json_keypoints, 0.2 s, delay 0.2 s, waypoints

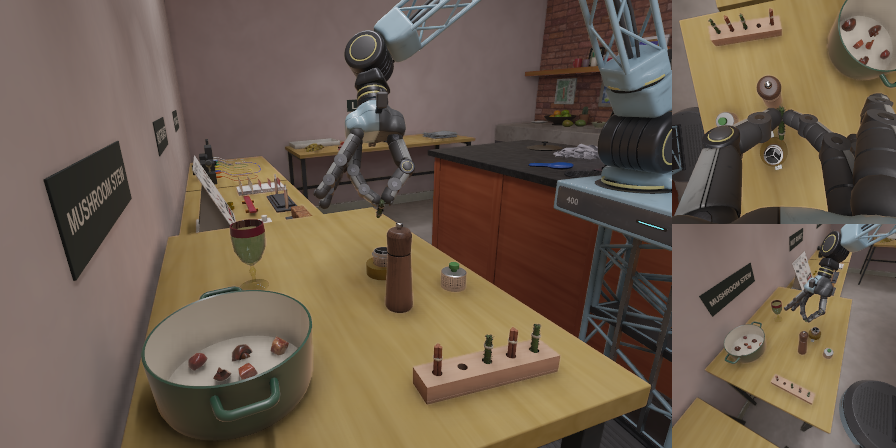R 734 79 202, 12 51 -85, 98 -21 1, 0, tips 0 -15 175, 30 106 171, 0 8 178, -30 101 173. Camera 960 740 384, -20 -93 -32, -97 23 -5
{"arm": {"points": [720.1, 17.6, 304.1, 724.4, 81.4, 202.1, 743.9, 77.2, 202.2], "thumb": [0.0, -15.2, 175.4], "index": [30.3, 106.2, 171.4], "middle": [0.0, 8.1, 178.1], "ring": [-30.3, 101.3, 173.2]}}

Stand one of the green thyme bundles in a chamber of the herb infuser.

{"arm": {"points": [694.0, -31.9, 276.3, 714.8, 52.0, 192.5, 733.5, 44.8, 192.3], "thumb": [0.0, -11.0, 174.0], "index": [30.3, 110.9, 168.0], "middle": [0.0, 0.7, 175.1], "ring": [-30.3, 100.9, 173.4]}}
